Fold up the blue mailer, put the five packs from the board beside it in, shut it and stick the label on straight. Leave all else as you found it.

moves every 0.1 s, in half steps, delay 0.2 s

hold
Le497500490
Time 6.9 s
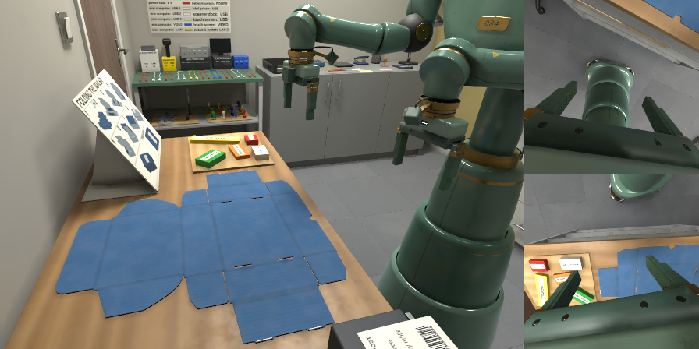C528 R522568464501600500542500409110e593517473 L579580397501600500458500591110e649519381

Le493500472
Le491498464
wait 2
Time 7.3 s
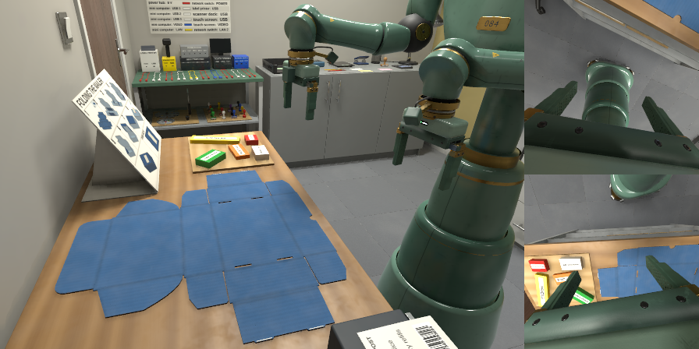C528 R522568464501600500542500409110e593517473 L579580397501600500458501591110e649519378

hold
L501498502
Re499502514
Re495504532
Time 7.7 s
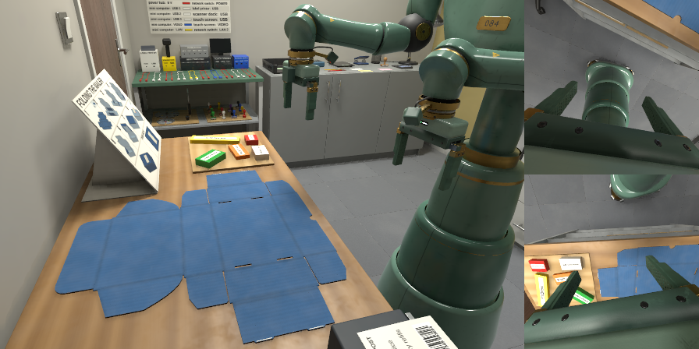C528 R522568464501600500542500409110e593516473 L579580397501600500458501591110e648519375

Re493504536
hold
hold
hold
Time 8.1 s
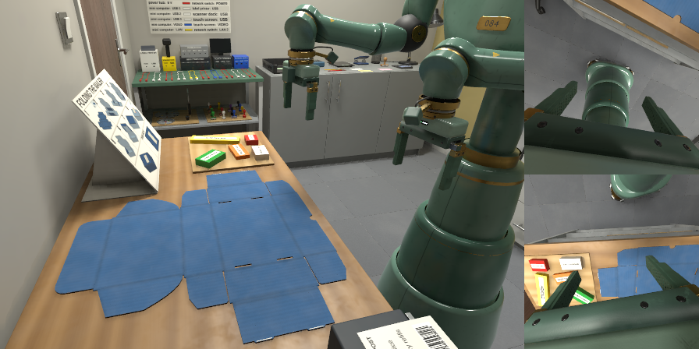C528 R522568464501600501542500409110e592517478 L579580397501600500458500591110e648519375

hold
B503496498
B509488495
B516478491
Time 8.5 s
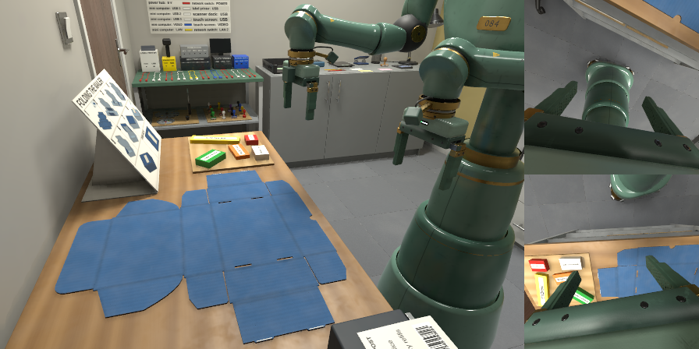C528 R522568464501600500542500409110e592517479 L579580397501600500458500591110e648519375

B521470487
B525465484
B527462483
B526464484
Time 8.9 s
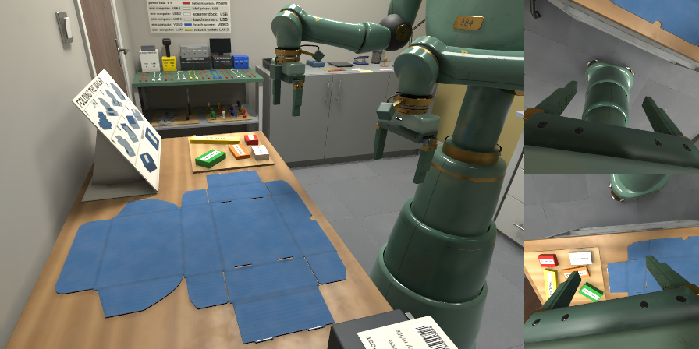C528 R512568474501600500539500408110e584517485 L567580405501600500461500592110e638519380

B523468485
B519474488
B513482492
hold
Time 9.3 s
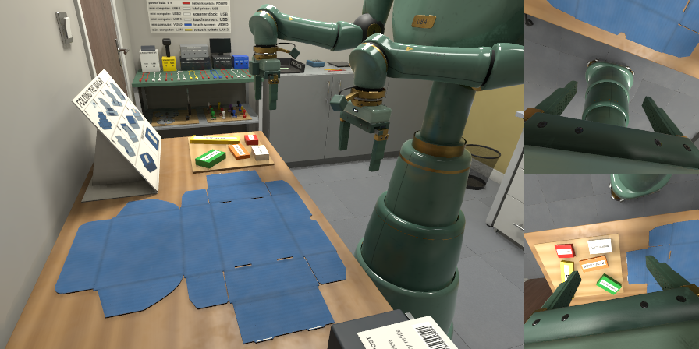C528 R498568489501600500535500406110e571517496 L550580417501600500465501594110e619519390

hold
hold
hold
hold
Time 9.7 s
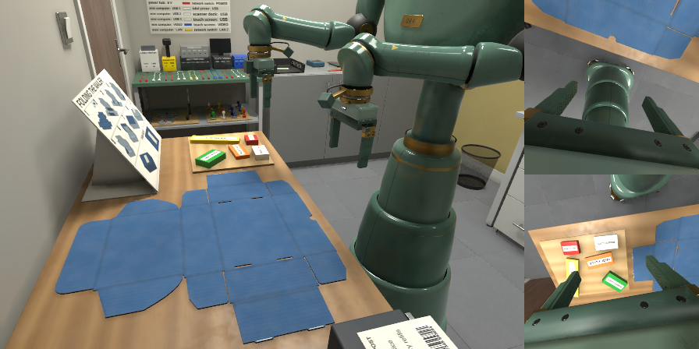C528 R496568492501600500534500406110e567517500 L547580420501600500466501594110e614519393

hold
hold
hold
L477496465506484508500
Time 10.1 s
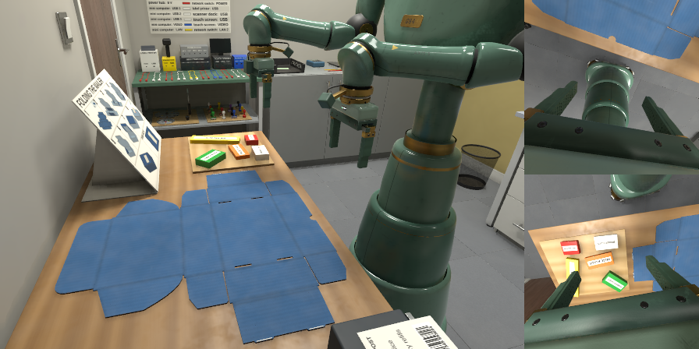C528 R496568492501600500534500406110e567517500 L547580420501600500466501594110e614519393

L449492431513468516500
L437488412515462521500
L438488411515460521500
L439488413515460521500
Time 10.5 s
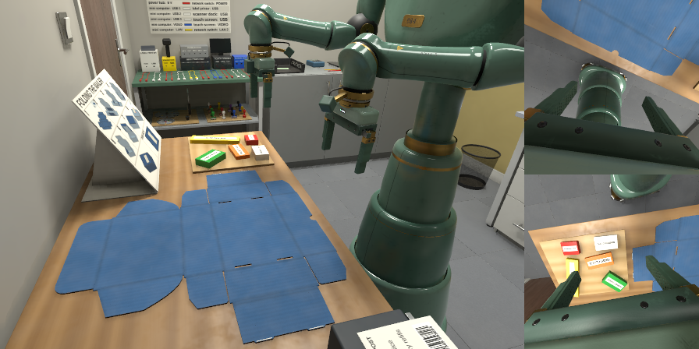C528 R496568492501600500534500406110e567517500 L541579411493600505453492588110e614518389

L439488416515462521500
L438490414515462521500
L438490414514462520500
L438488414515460521500
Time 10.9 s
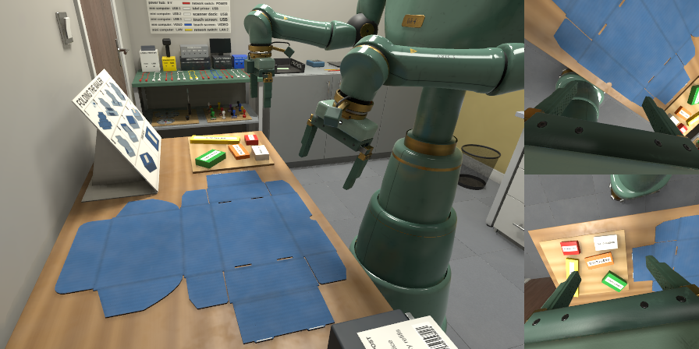C528 R496568492501600500534500406110e567517500 L528577393476596512432475569110e613517380

L439488416515460521500
L439488413515460521500e477488472
L438490414514460520500
L438490414512460521500
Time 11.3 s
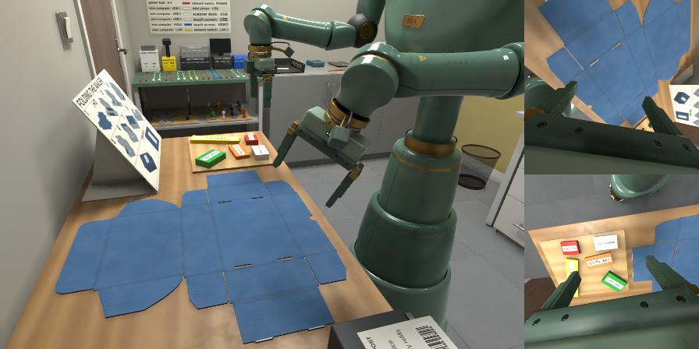C528 R496568492501600500534500406110e567517500 L514575375459590513421458544110e609515375

L439488416513462523500
L439488416515462521500
L443490420514464520500
L464494449507476512500
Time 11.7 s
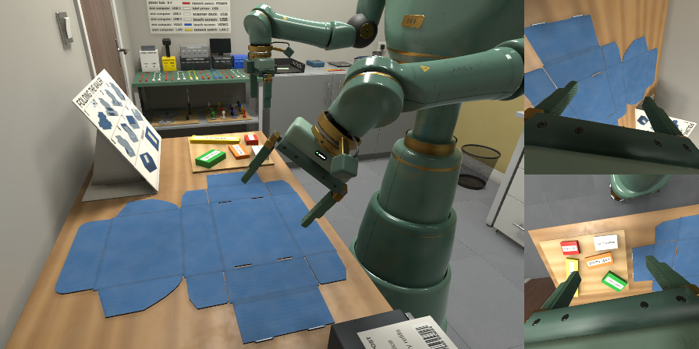C528 R496568492501600500534500406110e567517500 L501573356443582508420442515110e602512370

hold
L500498500
hold
hold
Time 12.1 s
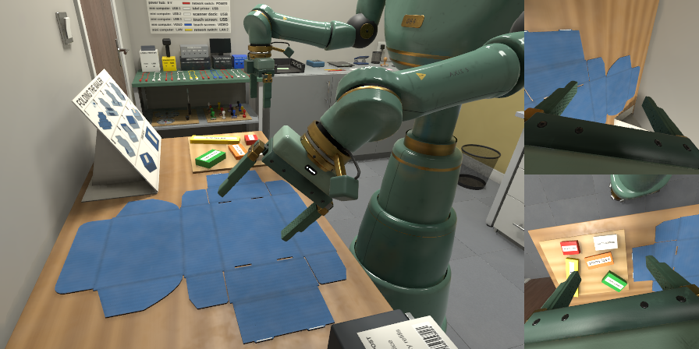C528 R496568492501600500534500406110e567517500 L495572347436577503423436501110e595509368

hold
hold
L500500503
hold
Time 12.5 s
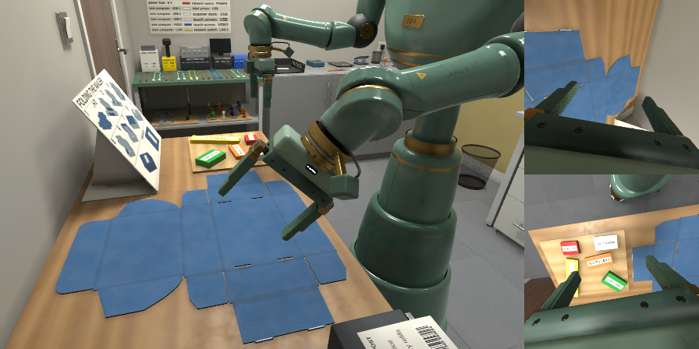C528 R496568492501600500534500406110e567517500 L495572347436577503423436501110e596509368

hold
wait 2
R498500504504496502500
R495500509510490502500
R490502516515484503500
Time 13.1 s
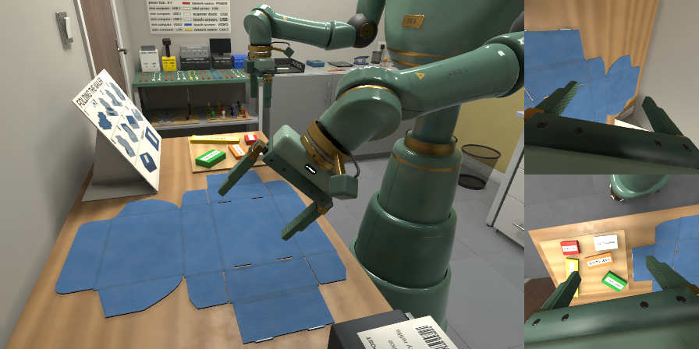C528 R496568492501600500534500406110e567517500 L494572348436577503423436501110e595509369

R485502523522478505500
R480500529531472506500
R474496534539464507500
R466490541546456509500
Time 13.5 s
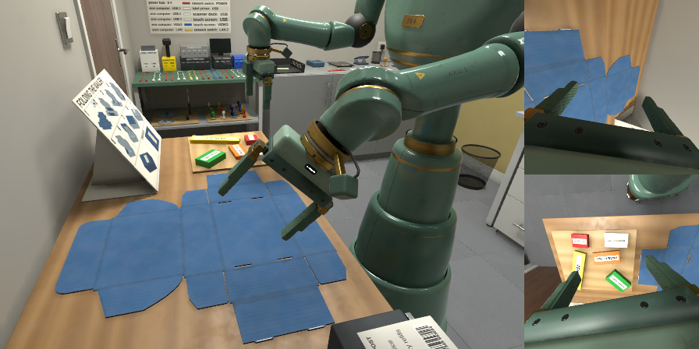C528 R493568496497599514546514412110e566517501 L494572348436577503423436501110e595509369

R460484543553450508500
R453476543560444508500
R445466540568438507500e483494530
R438456535578432507500e481494534
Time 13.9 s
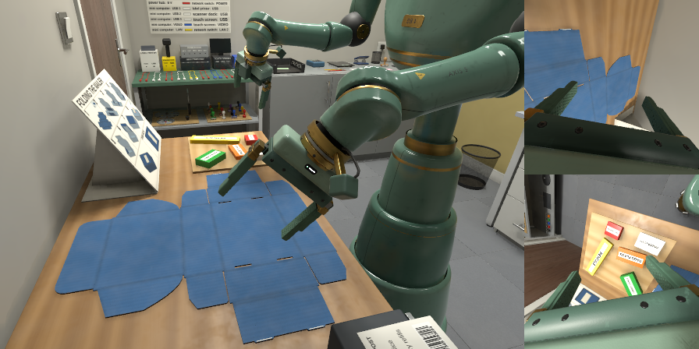C528 R486566504482588544570543442110e563516505 L495572348436577503423436501110e595509369

R435444525586428505500e482494535
R429428508599422502500e482492535
R421406485619414501500
R422384452638412499500
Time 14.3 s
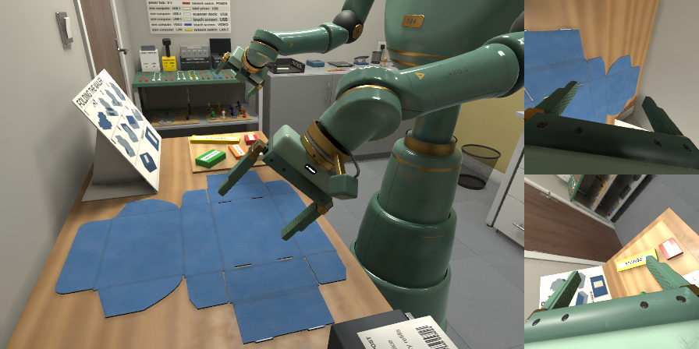C528 R472556511450552569580558515110e560515511 L494572348436577503423436501110e595509369

R435370417655416500500
R459374384667428506500
R491392355676442517500
R524424336685454530500
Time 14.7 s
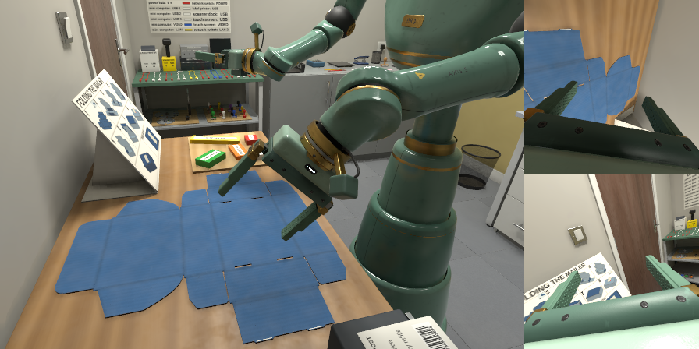C528 R457531498411489544545493589110e556513519 L494572348436577503423436501110e595509369

R557466330687464549500
R589512337686468568500
R611558358682470587500
R624596389671470606500
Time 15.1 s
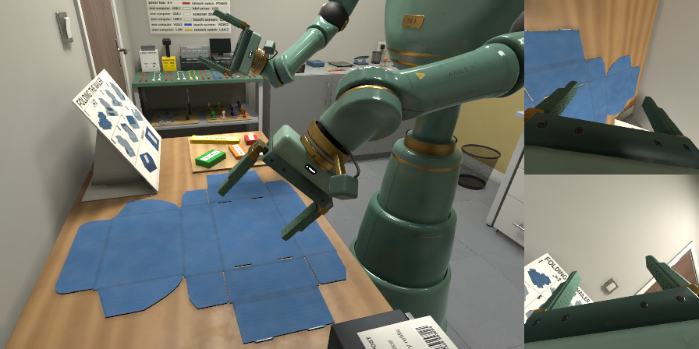C528 R463519464416456469538411525110e552509527 L495572348436577503423436501110e595509369

R624618425653466618500e474472534
R613620452632460624500
R593604468605454623500
R570578472579448619500
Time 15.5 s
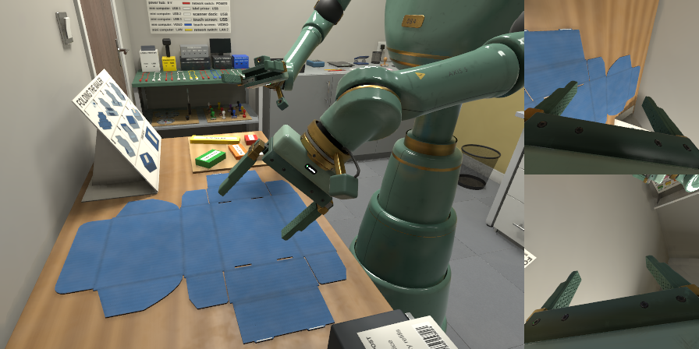C528 R489540443458484411590483460110e549505535 L495572348436577503423436501110e595509369

R553558470559444614500e462482479
R534548472547442609500e463484471
R524546478541440604500e462484469
R510546490538440601500e460482470
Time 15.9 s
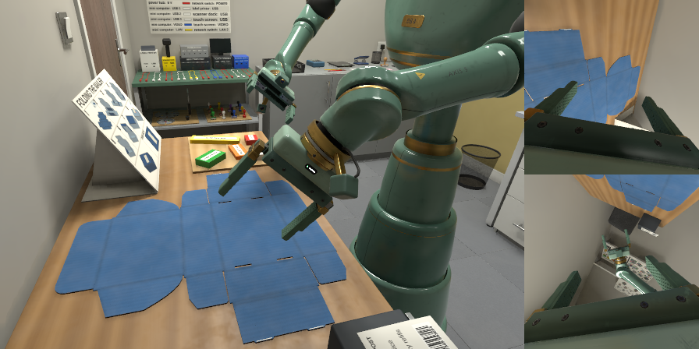C528 R502556437493517402571570507110e542501534 L495572348436577503423436501110e596509369

R496546501536442595500e464480472
R484544508533440592500e466478471
R471542516532440590500e467478472
R460536520531442586500e470478476
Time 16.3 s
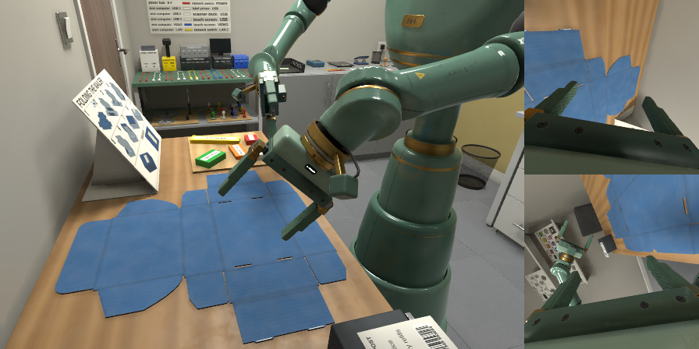C528 R503566435511546412496589546110e535497528 L494572348436577503423436501110e595509369

R452530524529444580500e471478477
R446522526528446573500e472478479
R442514524527448565500e475480479
R441508522526452561500e478480479
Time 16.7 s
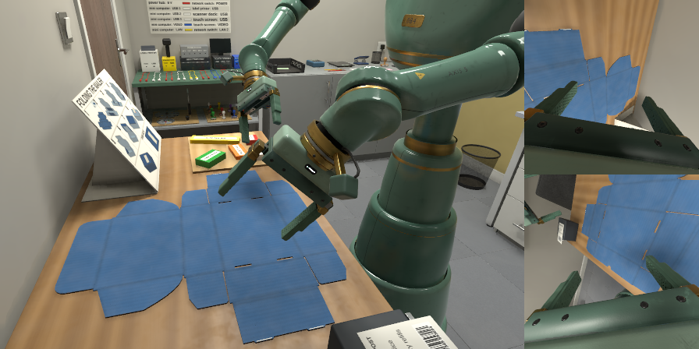C528 R495574439509571430429554545110e529493523 L494572348436577503423436501110e595509369

R441504522524456555500e480480482
R441498520523458551500e482482484
R447494517523464544500e486484486
R452492514519468536500e490486488
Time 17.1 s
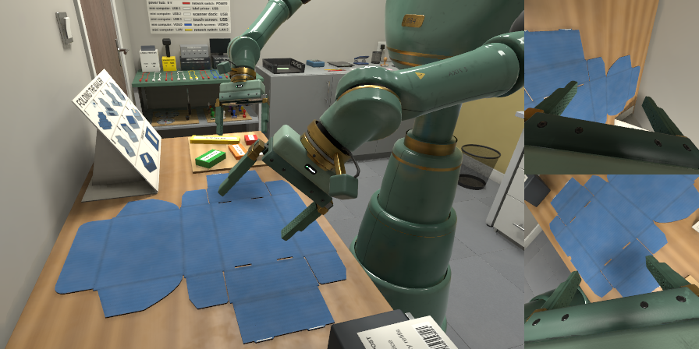C528 R482575444497584446403510521110e524489519 L494572348436577503423436501110e595509369

R458490511515474531500e490488490
R466492509513478526500e492490494
R471490508512484521500e493490495
R481494505509488514500
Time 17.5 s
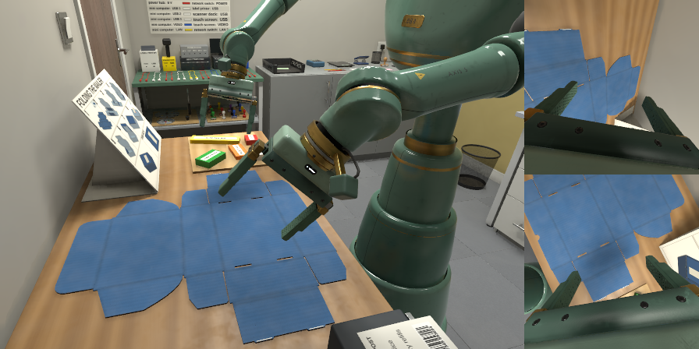C528 R472574447486588455402483498110e522486516 L494572348436577503423436501110e595509369

R490496503503494507500
hold
hold
hold
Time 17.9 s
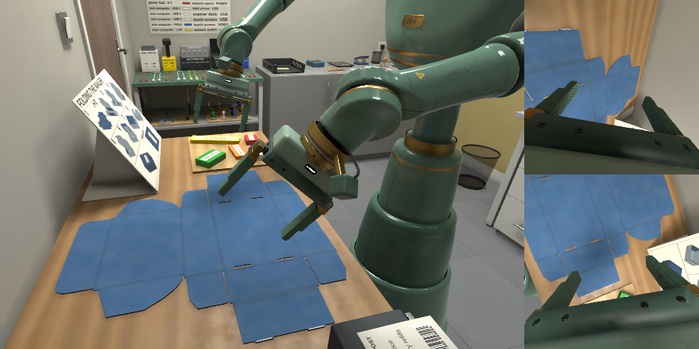C528 R469573448481589459404474489110e521485515 L494572348436577503423436501110e595509369

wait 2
Re498502504 Le503506497
hold
R501498502e495506509 Le506516498
Re493506511 Le506520501
Re493508511 Le507524499
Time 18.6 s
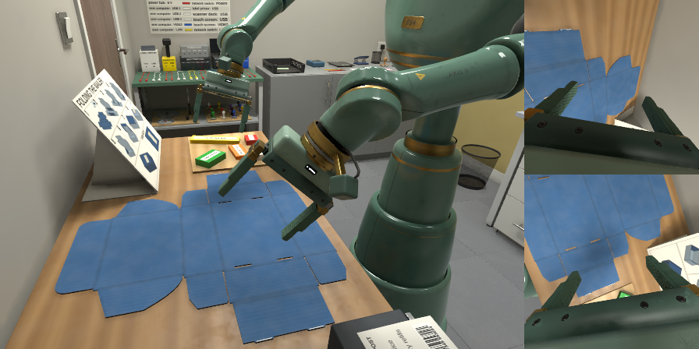C528 R469573448481589458404474489110e520485516 L495572348437577503423436501110e596510368

Re495508509 Le506522498
R500498500e494510512 L500498500e506524498
Re493512513 Le507528499
Re493512513 L501498502e507530499
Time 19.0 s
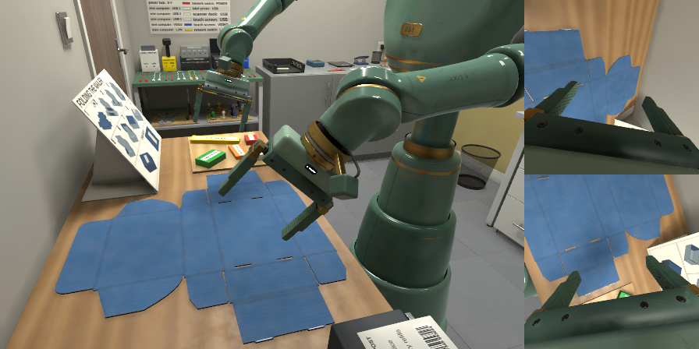C528 R469573448481589459404474489110e519487519 L495572348436577503423436501110e597514368

Re493514513 L501498502e506532498
Re491514515 Le506534498
R503498500e491516515 Le503536497
Re493516516 Le503538497
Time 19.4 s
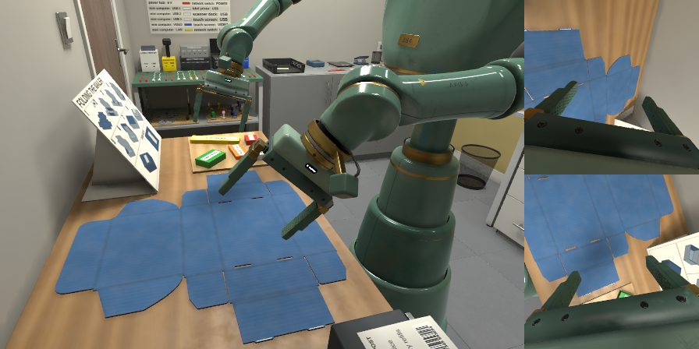C528 R468572448481589458404474489110e518489521 L495571348436577503423436501110e598520368

Re491518515 Le502540496
Re491520515 Le502542496
Re491520515 Le501542494
Re491520515 L500498500e499542496
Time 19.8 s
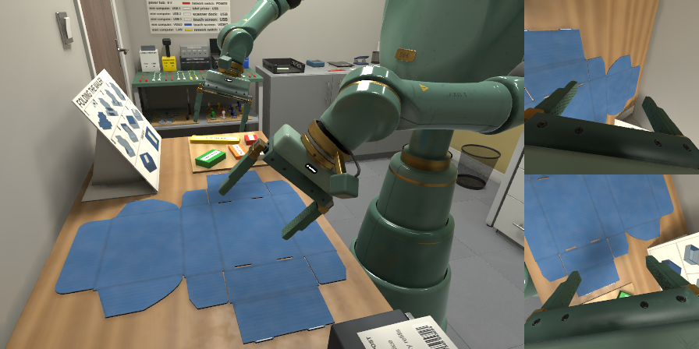C528 R469572448481589458404474489110e516493525 L495572348436577503423436501110e599528367

Re490520513 Le497542497
Re492522512 Le496542495
Re492522512 Le495542494
Re492522512 Le495542494
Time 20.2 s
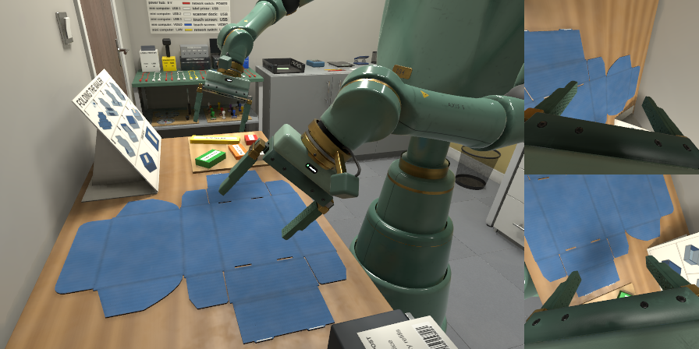C528 R469572448481589458404474489110e514497528 L495571348436577503423436501110e599537366

Re492522512 Le493542495
Re492522512 L501498502e492540494
Re492522509 L501498502e491540495
Re492522509 Le489540493
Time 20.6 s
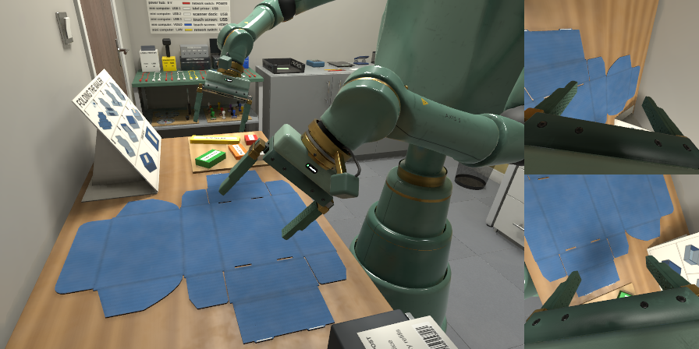C528 R469572448481589458404474489110e512502531 L494571348436577503423436501110e597546365

Re492522509 Le487538493
R501500502e492524509 Le487538493
Re491524508 Le485538491
Re491524508 Le485538491
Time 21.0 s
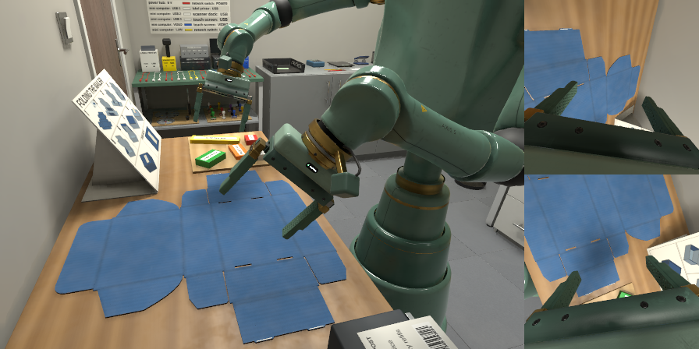C528 R469572448481589458404474489110e511506534 L495571348436577503423436501110e595555364

Re491524505 Le484538493
Re491524505 L500500500e482536491
Re491524505 Le482536491
Re491524505 Le480536491
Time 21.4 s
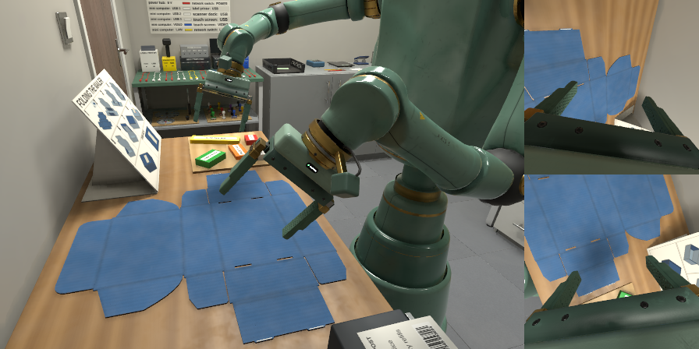C528 R469572448481589458404474489110e509511536 L494571348436577503423436501110e592563362

Re490524503 Le480536491
R500500500502500499500e490524503 L502500499e478534489
Re490524503 Le478534489
R502500499e491524505 L500500500e477534488
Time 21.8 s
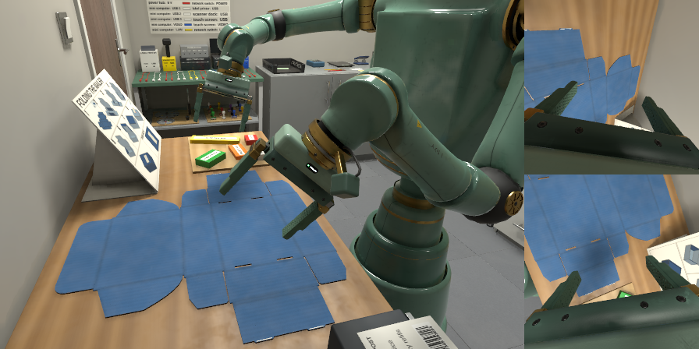C528 R469572448481589458404474489110e507516537 L494571348436577503423436501110e588570360

R503500500e491526505 Le476532486
Re491526505 L501500502e474530487
R500500500e491522502 Le477526488
Re491518502 Le481522490
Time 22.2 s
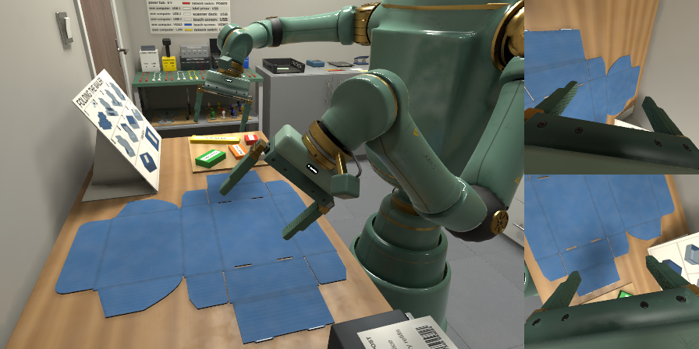C528 R469572448481589459404475489110e505522538 L494571348436577503423436501110e583577357

Re493516501 L500500500e483518488
Re494514502 Le486516489
R500502500e496514501 Le488514489
Re496512501 Le490512490
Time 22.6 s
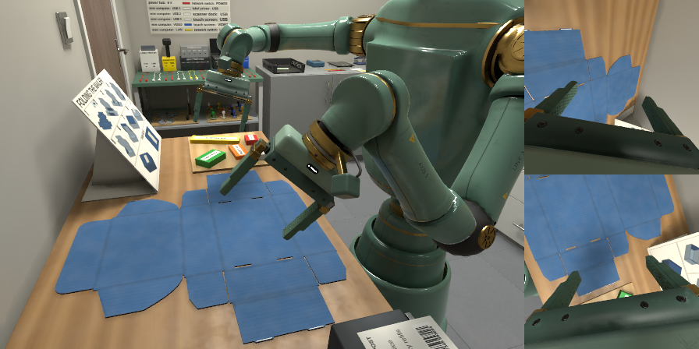C528 R469572448481589459404475489110e503526538 L495571348436577503423436501110e578582355

hold
Re496508501 L500502500e494508492
Le494508492
hold
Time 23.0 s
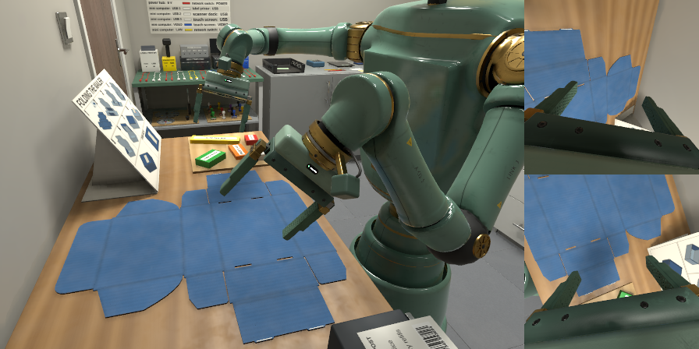C528 R468572448481589459404475489110e503528539 L494571348436577503423436501110e576584353

R500500500
hold
hold
hold
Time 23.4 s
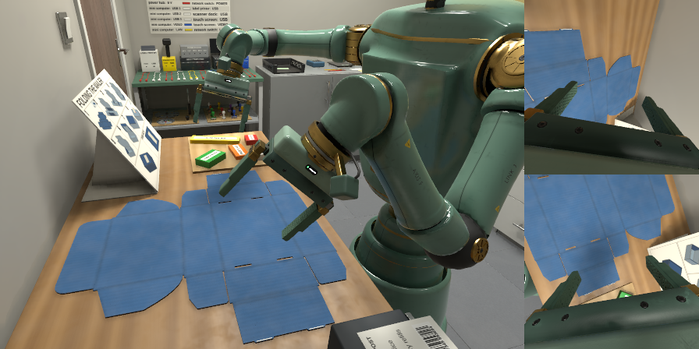C528 R468572448481589459404475489110e502529539 L494572348436577503423436501110e575585352

R479536494500500500460 L482536491500500500460
R460570486500500500460 L462570482500500500460
R449588482500500500460 L451590478500500500460
R452586482500500503460 L454590478500500500460
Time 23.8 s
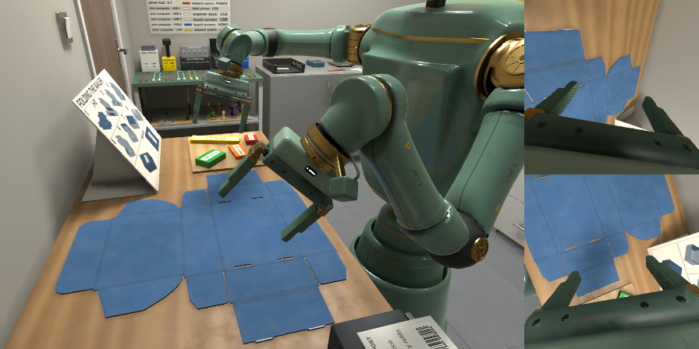C528 R467575447481589459404475489103e502530538 L493574347436577503423436501099e575586353

R463590486500500503460 L465594482498500501460
R472594491498500501462 L476596486498498501469
R482598494 L485600491
R493596498 L493598498
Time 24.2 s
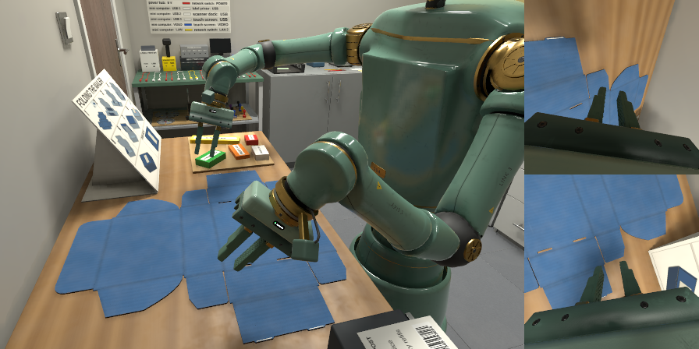C528 R457594444481589459404475489029e500539531 L484593343437577503423437501020e577589357

R500572500 L500574500
R500544500 L503546500
R502524499 L503524500
R503516500 L500516500
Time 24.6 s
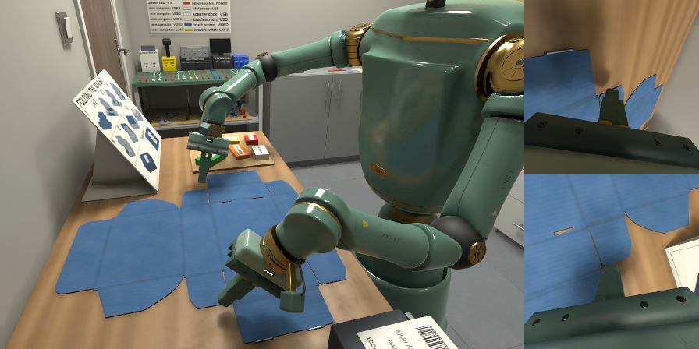C528 R455613443481589459404475489000e500548527 L482612342437577503423437501000e582593360

R501510502 L500508500
hold
hold
R530510496 L522508505
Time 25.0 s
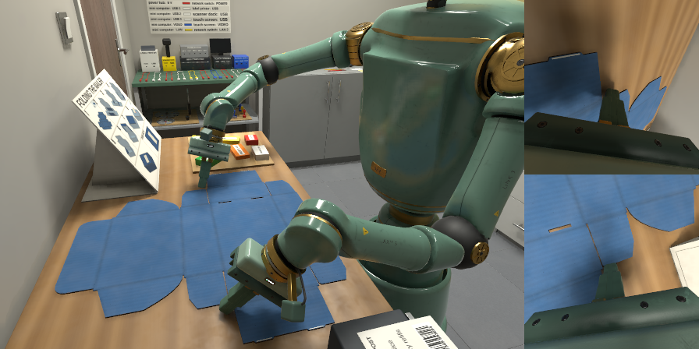C528 R455615443480589458404473489000e501550527 L482615342436577502423436501000e583594360

R556510493 L543508509
R576510495 L557508510
R572510500 L556508509
R565512507502500496500 L548510508
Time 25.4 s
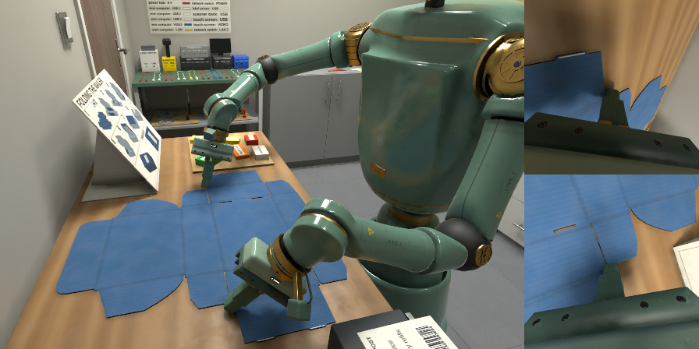C528 R459615443479588458404472490000e501550529 L485615342435576502424435501000e587595361

R562512509 L546510509
R559512509 L545510507
R550508508 L538508505
R525492515 L520492499
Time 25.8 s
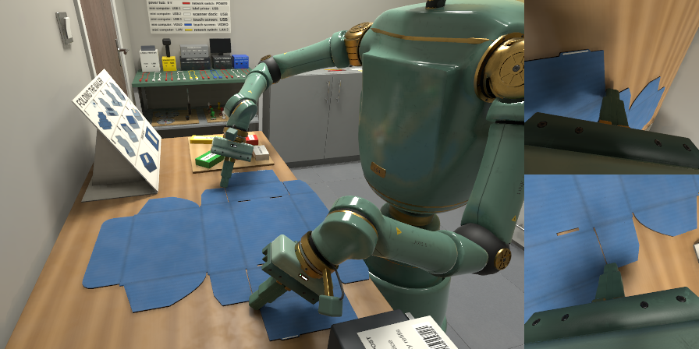C528 R471615444479588458405472490000e504550534 L495615344435576502424435501000e596598362

R500472523501500494500 L505470496499502496540
R488446520497508484500 L511438501501504502540
R492432512493518469540 L533426515503506507540
R497440505489530455540 L557446529507514515516
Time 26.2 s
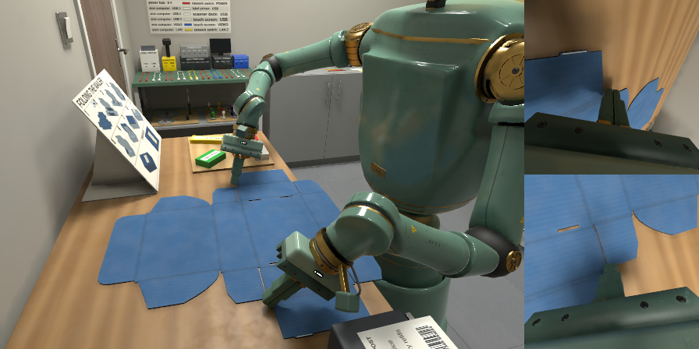C528 R477612447481589459404474490000e505549538 L500612344436577502423436501015e599599361

R495454504487536443540 L573476539510520525500e592518518
R494462505485538437540 L582494544512524531500e613520537
R492462506484540439540 L582498544512524531500e617510549
R492462509484540439513 L582498544511524532500e611498554
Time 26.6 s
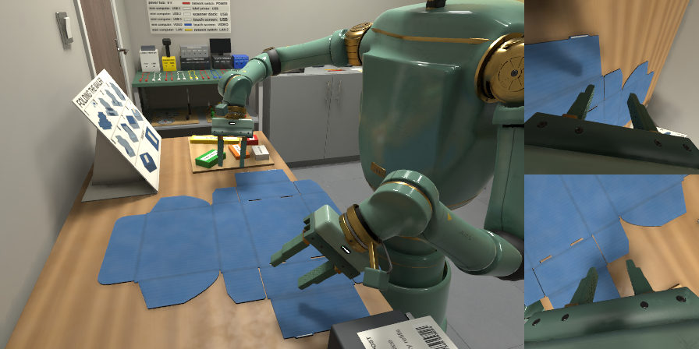C528 R475600448499589454401504510049e505545539 L510601349428569511431427504056e610600360

R492462509485540437500 L583500546511524532500e605492559
R492464509485540437500 L585502544512524531500e598486560
R491468508485540440500 L582500541512524531500e586478559
R491492505484540439500 L584500543512524534500e577474556
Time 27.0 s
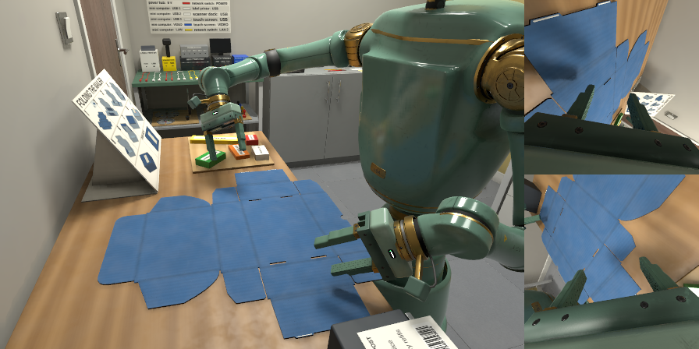C528 R473592450523577441420549534090e505546540 L527601358418549530451413508056e633601372

R494520499485538440500 L584502543512524534500e567472551
R498548491487532449500 L584502543512524531500e558472546
R503558487491524464500 L582500541512524531500e547472536
R506542492496514480500 L584502543514524533500e544472526
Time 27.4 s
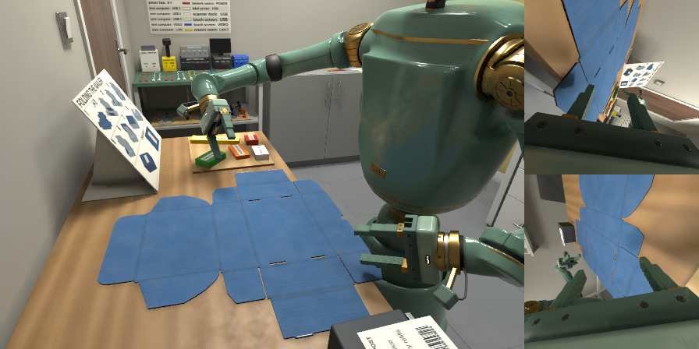C528 R471590451534556425462581544090e507551540 L545601367416526547474404507056e650596383

R503516497 L578502539512522531500e538474515
L551500525508514519500e523484507
hold
hold
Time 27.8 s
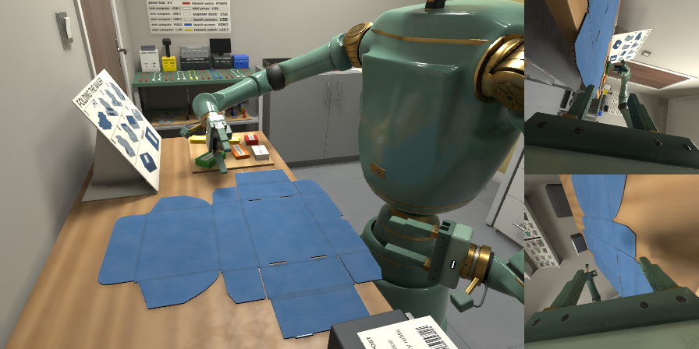C528 R472599450534547418482588544090e509557538 L562602376421503561497400501056e659590390

hold
R501498502 L494536508
R501496502 L483570517
L472572526
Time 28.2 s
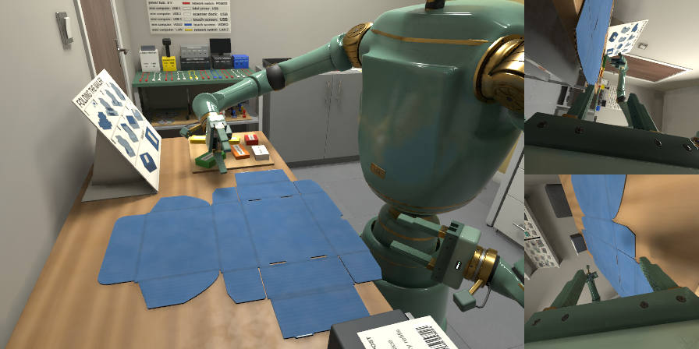C528 R472599450534547419482588544090e509557538 L564602377422500563500400500056e660589390

L464552532e457524527
L458528534
L455510537
L453502538
